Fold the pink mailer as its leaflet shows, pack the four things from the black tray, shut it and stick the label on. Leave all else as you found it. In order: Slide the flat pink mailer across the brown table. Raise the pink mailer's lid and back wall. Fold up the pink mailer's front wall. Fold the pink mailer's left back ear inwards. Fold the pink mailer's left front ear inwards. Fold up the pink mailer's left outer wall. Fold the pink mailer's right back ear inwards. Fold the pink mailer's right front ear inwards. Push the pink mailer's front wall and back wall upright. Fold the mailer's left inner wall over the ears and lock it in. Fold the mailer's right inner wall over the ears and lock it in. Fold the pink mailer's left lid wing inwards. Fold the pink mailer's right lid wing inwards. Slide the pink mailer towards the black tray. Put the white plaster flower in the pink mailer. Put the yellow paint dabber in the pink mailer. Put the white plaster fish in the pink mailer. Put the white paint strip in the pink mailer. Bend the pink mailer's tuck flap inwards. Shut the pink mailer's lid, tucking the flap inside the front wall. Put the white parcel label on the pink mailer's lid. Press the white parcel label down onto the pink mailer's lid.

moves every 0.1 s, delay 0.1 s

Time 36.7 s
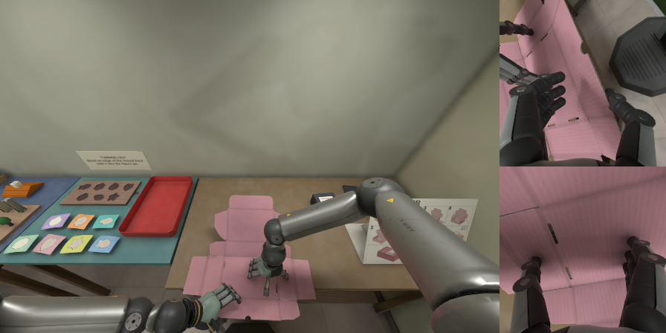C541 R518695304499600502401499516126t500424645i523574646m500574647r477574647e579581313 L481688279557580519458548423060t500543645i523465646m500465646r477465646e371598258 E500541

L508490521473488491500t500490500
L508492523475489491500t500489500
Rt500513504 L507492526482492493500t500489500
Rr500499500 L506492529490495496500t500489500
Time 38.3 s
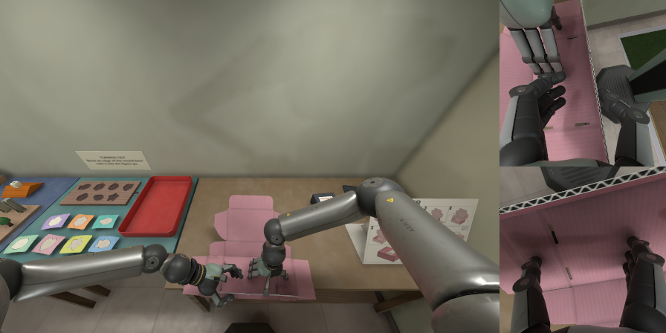C541 R517695303499600502401499516126t500424645i523574647m500574646r477574646e579581313 L484683290567574498479517404049t500532644i523465646m500465646r477465646e373594269 E500541

Rm500498501 L495503484508504503500t500502500
L499501494t500504501
Lt500505501
hold
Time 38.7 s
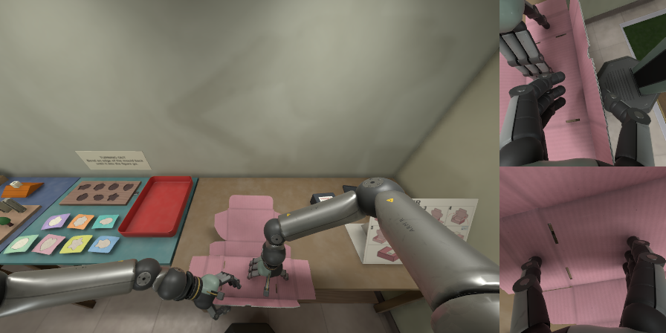C541 R517695304499600502401499516126t500424645i523574646m500574647r477574646e579581313 L482684285564576502474525407052t500534645i523465646m500465646r477465646e371594265 E500541

Rr500499501
L499495500t500498500i500502500m500502500r500502500
L494477501t500495500i500505500m500505500r500505500
Rt500514505 L487462504498499499500i500509500m500509500r500509500e485473495
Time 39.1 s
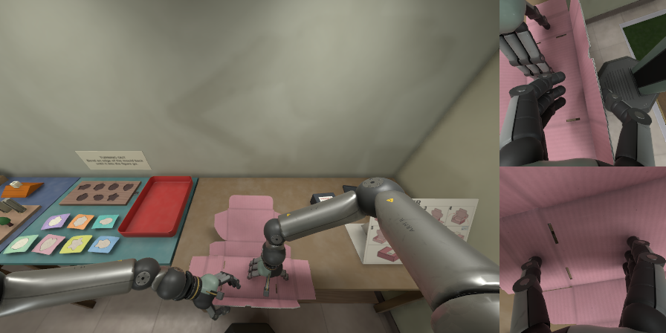C541 R517695303499600502401499516126t500424645i523574646m500574647r477574647e579581313 L480680285564576502474524407051t500535645i523467646m500467646r477467646e369591264 E500541

L479466512493497498500t500501500i500505500m500505500r500505500e485470496
L473482520488495497500i500505500m500505500r500505500e489476498
Ri500484505 L467496528483494495500t500496500i500501500m500501500r500501500
L462504534480493494500t500486497i500505499m500505499r500505499
